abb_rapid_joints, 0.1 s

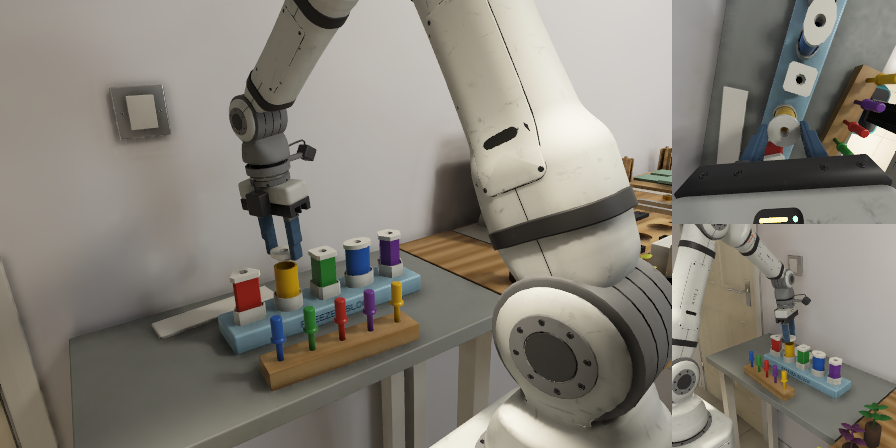R joints -5 20 110 -8 50 82, 547 16 139, 3 -11 -99, -95 -30 0, 45. Torso joints 453. Base. Camera -94 346 409, 78 -54 -31, -58 -81 -6
MoveAbsJ [-4.8,19.7,109.5,-8.1,49.7,82.3], vmax, fine, tool0;
g_MoveTo 44.7;
Set_torso [452.5];
Set_base [0.0,0.0,0.0];

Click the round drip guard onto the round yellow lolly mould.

MoveAbsJ [-4.7,19.9,109.7,-8.2,49.2,82.3], vmax, fine, tool0;
g_MoveTo 36.2;
